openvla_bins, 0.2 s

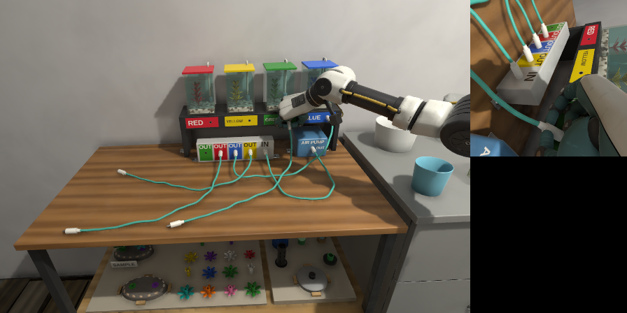R 169 -95 918, 1 43 90, -100 5 -2, 1, tips 18 34 106, 19 54 108, 7 45 63, -10 44 56, -22 42 51. Base. Camera 466, -4 -88 -48

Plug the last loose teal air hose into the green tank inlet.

128 127 127 128 128 128 0 128 126 129 128 129 129 128 128 128 128 128 128 128 128 128 128 128 128
